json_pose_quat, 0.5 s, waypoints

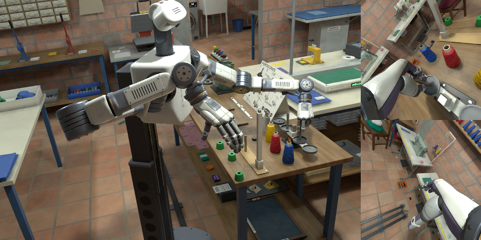R 359 -420 475, 0 -1 -100, 96 -29 0, 96, tips 15 -12 123, 21 106 124, 4 106 125, -13 107 122, -28 104 102. L 598 350 117, 0 0 -100, -2 100 0, 4, tips 14 -35 124, 24 -54 126, 5 -54 125, -10 -42 56, -22 -42 51. Base. Camera 549 -1262 976, -31 84 -44, 95 30 -10
{"right": {"position": [0.359, -0.420, 0.475], "rotation": [0.002, 0.804, 0.595, -0.002], "gripper": 0.096, "thumb": [0.015, -0.012, 0.123], "index": [0.021, 0.106, 0.124], "middle": [0.004, 0.106, 0.125], "ring": [-0.013, 0.107, 0.122], "little": [-0.028, 0.104, 0.102]}, "left": {"position": [0.598, 0.350, 0.117], "rotation": [0.000, -0.008, 1.000, -0.002], "gripper": 0.004, "thumb": [0.014, -0.035, 0.124], "index": [0.024, -0.054, 0.126], "middle": [0.005, -0.054, 0.125], "ring": [-0.010, -0.042, 0.056], "little": [-0.022, -0.042, 0.051]}, "base": [0.000, 0.000, 0.000]}

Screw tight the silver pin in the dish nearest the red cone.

{"left": {"rotation": [0.000, -0.209, 0.978, -0.002], "gripper": 0.019, "thumb": [0.015, -0.029, 0.124], "index": [0.024, -0.064, 0.126], "middle": [0.005, -0.062, 0.125], "ring": [-0.010, -0.040, 0.060], "little": [-0.021, -0.040, 0.054]}}
